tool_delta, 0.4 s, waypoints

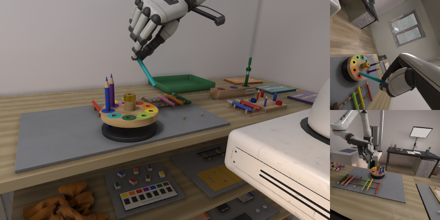R -71 75 649, -53 84 9, -49 -22 -85, 0, tips 21 52 176, 23 79 178, 9 65 89, -14 60 79, -31 60 72. Base. Camera 273, 2 35 94, 100 -4 0

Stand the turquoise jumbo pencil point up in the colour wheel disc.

R518586480479457468501t501512496i502488496m500500500r500500500l501500500 B500500500
